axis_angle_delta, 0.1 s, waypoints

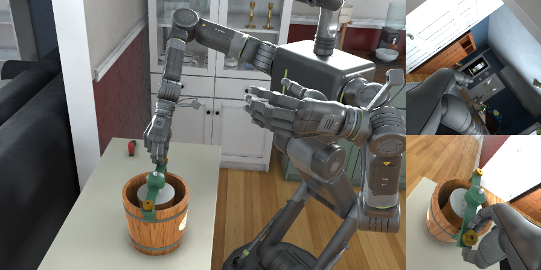R 471 -190 239, 0 0 -100, 78 63 0, 36, tips 15 21 124, 24 72 125, 6 73 125, -10 41 66, -22 39 60. L 504 302 679, 25 -96 16, -96 -27 -11, 96, tips 15 12 123, 21 -106 124, 4 -106 125, -13 -107 122, -28 -104 102. Base. Camera 990 786 964, -49 -71 -50, -83 55 4

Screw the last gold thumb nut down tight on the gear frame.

right position: 0.2 -0.1 -0.1; rotation: 0.01 0.00 1.00 23.0; gripper: 3.7; thumb: -0.1 0.0 0.0; index: 0.0 0.0 0.0; middle: 0.0 0.0 0.0; ring: 0.0 0.0 0.0; little: 0.0 0.0 0.0
left position: 0.0 -0.1 0.0; rotation: -0.14 -0.29 0.95 0.1
base: 0.0 0.1 0.0
